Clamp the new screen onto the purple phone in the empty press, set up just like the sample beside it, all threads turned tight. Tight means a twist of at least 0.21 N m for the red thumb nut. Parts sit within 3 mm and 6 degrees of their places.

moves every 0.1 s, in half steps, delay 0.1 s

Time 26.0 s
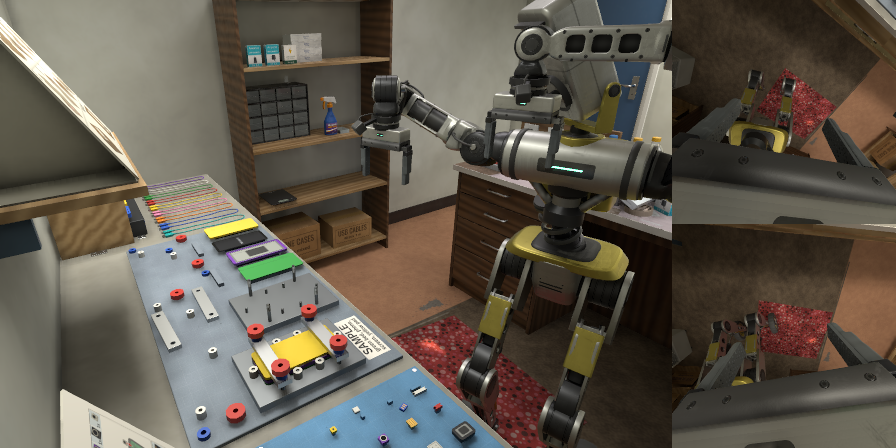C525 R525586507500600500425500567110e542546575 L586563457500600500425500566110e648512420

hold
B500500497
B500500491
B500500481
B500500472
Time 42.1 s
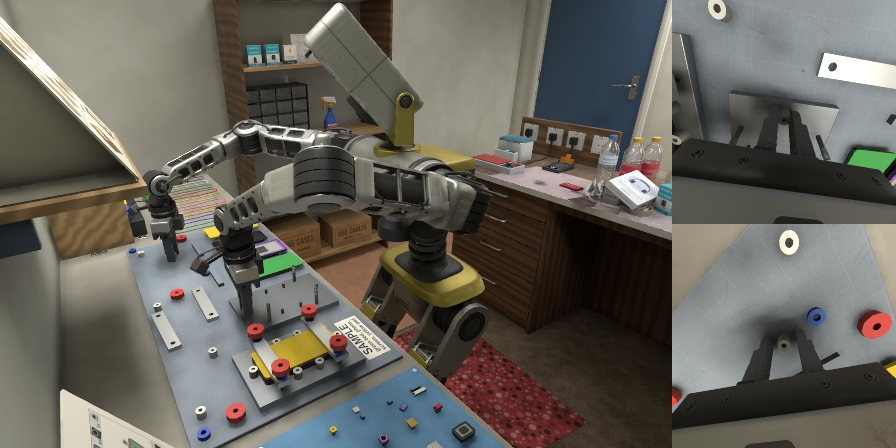C525 R378640512500600500490500599032e432568556 L444636440500600500456500590015e490548395

hold
hold
hold
R500500500498498500480 L500500500500500502512
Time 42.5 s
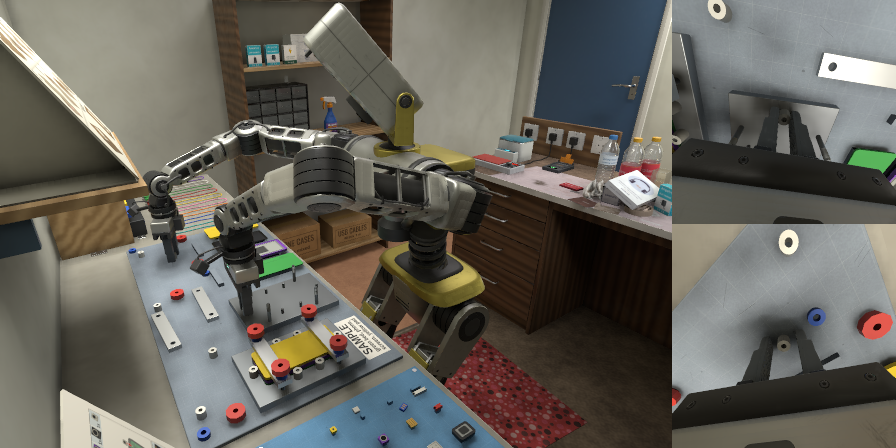C525 R378640512500600500490500599032e432568556 L444636440500600500456500590015e490548395

hold
R500500500500500500500 L500500498500500500500
hold
R506490494500500500495 L498490498
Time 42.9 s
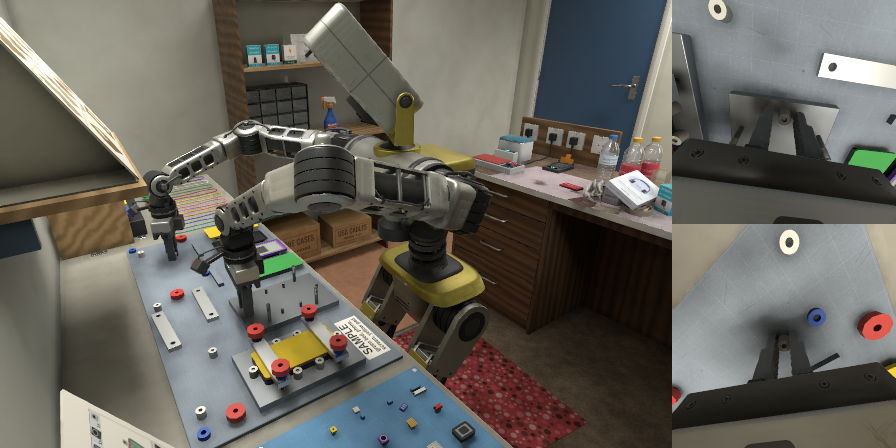C525 R378640512500600500489500599015e432568556 L444636439500600500456500590027e490547395

R520472489 L498472496
R543460476 L493458480
R568458461 L482456453
R586468448 L471472431500500500505
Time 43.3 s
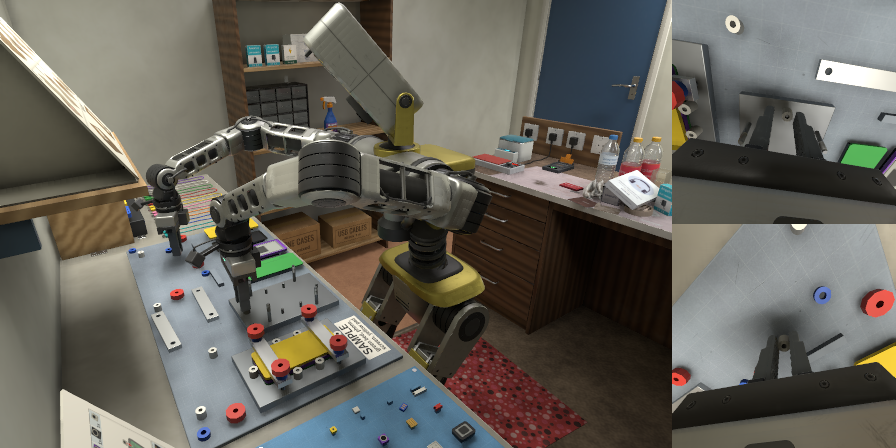C525 R385634508500600500489500599015e434565558 L442629436500600500456500590027e492545394

R597480442 L467498419
R599490442e502484498 L467520419
R601496442e497484486 L469526425
R601500440e493484478 L475524439
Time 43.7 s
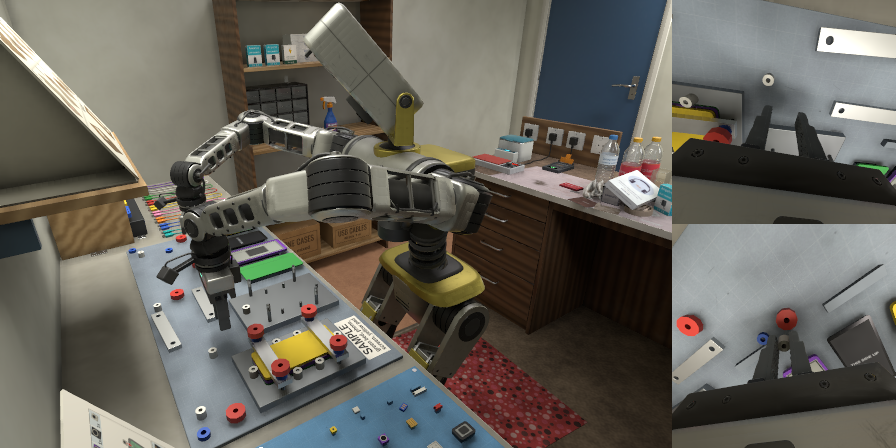C525 R404630497499600500489500599015e435561560 L436629421500600500456500590032e495549387

R601500440 L482522457
R601500440 L489518476
R601498440 L496508490
R601498442
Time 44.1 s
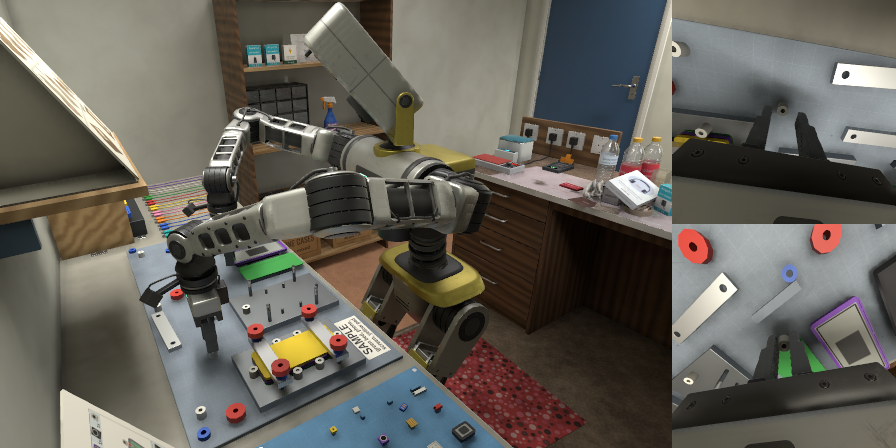C525 R426630484500600500489500599015e433558554 L432634411500600500456500590032e495554385

R601500442e487482427 L500498500
R596500444e491480420
R590502448
R574506455
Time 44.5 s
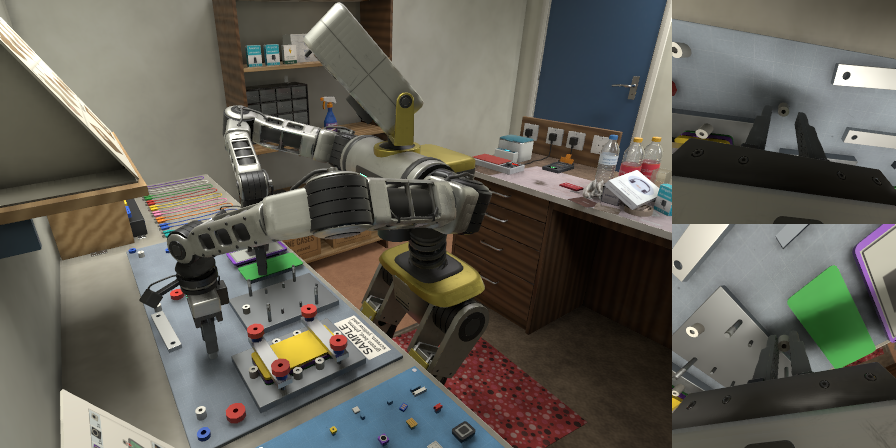C525 R451630470500600500489500599015e430554538 L432634410500600500456500590032e495554385

R553512466
R533512481
R514506493
hold
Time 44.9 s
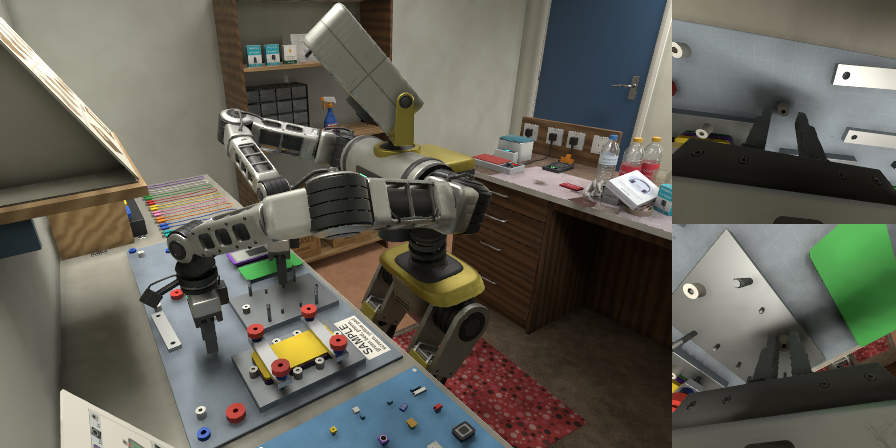C525 R461632463500600500489500599015e430555525 L432634410500600500456500590032e495554385

hold
R496502500
R496504500 L500504500
R496512500 L502516500
R498520500 L502530500
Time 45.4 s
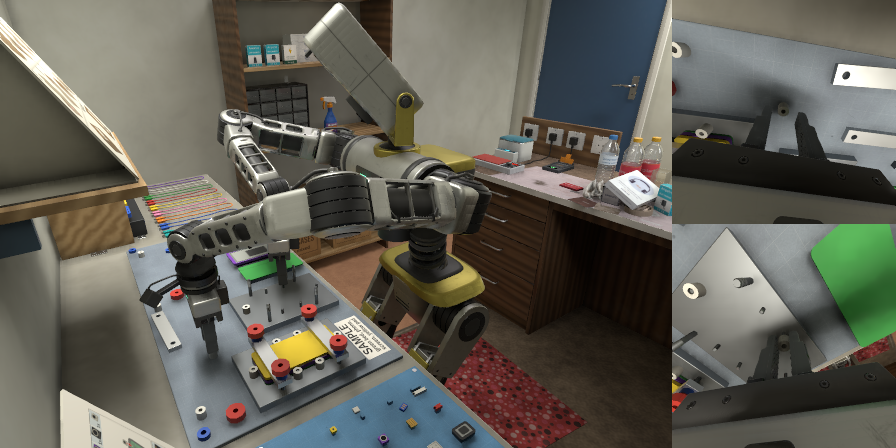C525 R461632463500600500489500599015e430555525 L432634411500600500456500590032e495554385

R500518500 L502530500e492508506
R500510500 L500522500e494504506
hold
hold
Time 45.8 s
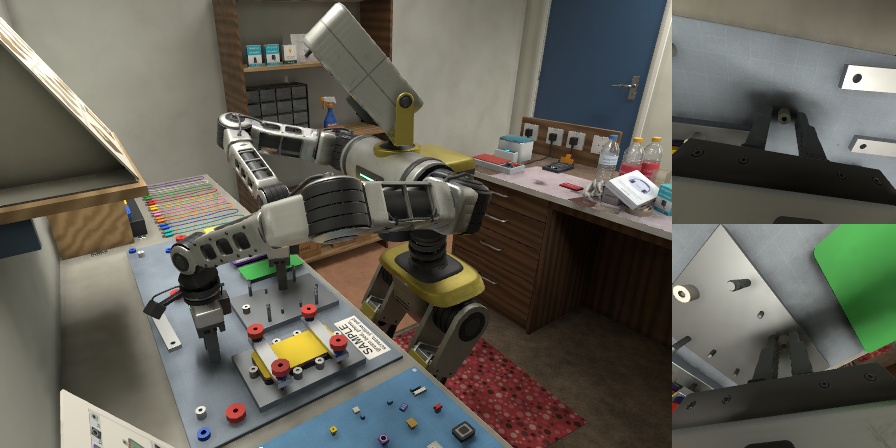C525 R461636463500600499489501599015e429557524 L432640410500600500456500590032e494556385

L500500500
hold
R500500500502500500512 L500500500500500500480
hold
hold
